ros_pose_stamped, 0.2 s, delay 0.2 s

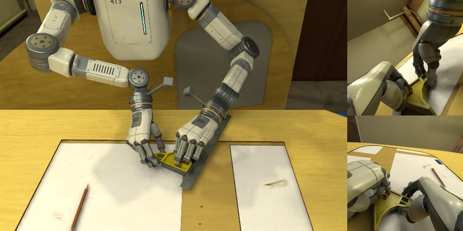R 489 121 36, 25 43 -87, 94 -31 12, 23, tips 14 28 123, 22 67 124, 6 65 125, -10 43 56, -22 42 51. L 515 172 49, 48 -34 -81, -68 44 -59, 0, tips 22 -44 80, 18 -44 123, 6 -44 75, -10 -40 66, -22 -39 60. Camera 945 215 599, -74 -8 -67, -6 100 -5
right_pose: {position: {x: 0.4889, y: 0.1209, z: 0.0359}, orientation: {x: -0.774, y: -0.579, z: -0.237, w: 0.098}}
right_gripper: {position: 0.0226}
right_thumb: {thumb_x: 0.0142, thumb_y: 0.0284, thumb_z: 0.1233}
right_index: {index_x: 0.0223, index_y: 0.0674, index_z: 0.1244}
right_middle: {middle_x: 0.0056, middle_y: 0.0647, middle_z: 0.1250}
right_ring: {ring_x: -0.0100, ring_y: 0.0430, ring_z: 0.0559}
right_little: {little_x: -0.0218, little_y: 0.0416, little_z: 0.0512}
left_pose: {position: {x: 0.5145, y: 0.1722, z: 0.0489}, orientation: {x: -0.449, y: 0.839, z: -0.277, w: 0.136}}
left_gripper: {position: 0.0000}
left_thumb: {thumb_x: 0.0216, thumb_y: -0.0443, thumb_z: 0.0805}
left_index: {index_x: 0.0179, index_y: -0.0441, index_z: 0.1230}
left_middle: {middle_x: 0.0064, middle_y: -0.0437, middle_z: 0.0747}
left_ring: {ring_x: -0.0100, ring_y: -0.0404, ring_z: 0.0660}
left_little: {little_x: -0.0221, little_y: -0.0387, little_z: 0.0595}

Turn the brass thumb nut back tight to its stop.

right_pose: {position: {x: 0.4883, y: 0.1195, z: 0.0294}, orientation: {x: -0.774, y: -0.581, z: -0.234, w: 0.095}}
right_gripper: {position: 0.0077}
right_thumb: {thumb_x: 0.0119, thumb_y: 0.0664, thumb_z: 0.1054}
right_index: {index_x: 0.0206, index_y: 0.0450, index_z: 0.1161}
right_middle: {middle_x: 0.0054, middle_y: 0.0436, middle_z: 0.1149}
right_ring: {ring_x: -0.0101, ring_y: 0.0433, ring_z: 0.0556}
right_little: {little_x: -0.0214, little_y: 0.0416, little_z: 0.0512}
left_pose: {position: {x: 0.5009, y: 0.1795, z: 0.0570}, orientation: {x: -0.449, y: 0.839, z: -0.277, w: 0.137}}
left_thumb: {thumb_x: 0.0218, thumb_y: -0.0445, thumb_z: 0.0807}
left_index: {index_x: 0.0174, index_y: -0.0462, index_z: 0.1239}
left_middle: {middle_x: 0.0066, middle_y: -0.0436, middle_z: 0.0747}
left_ring: {ring_x: -0.0102, ring_y: -0.0404, ring_z: 0.0663}
left_little: {little_x: -0.0220, little_y: -0.0387, little_z: 0.0602}
